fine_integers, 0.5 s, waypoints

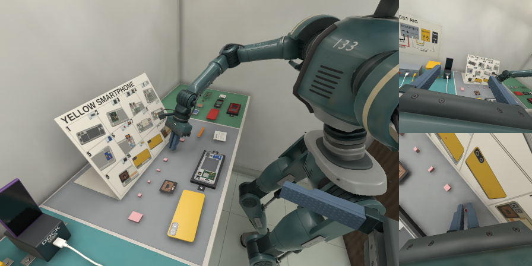R 528 -109 25, 24 24 -94, 71 -70 0, 9. L 334 427 369, 86 -50 -7, -50 -86 5, 110. Base. Camera 412 519 546, 1 -82 -58, -100 -5 6
52785,-10913,2498,-27400,-11507,-4864,886,33408,42683,36866,19930,-4879,18348,11000,0,0,0

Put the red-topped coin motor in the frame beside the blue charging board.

45253,-9542,4987,-27400,-11506,-4876,651,33399,42683,36871,19929,-4879,18349,11000,-23,-16,-3
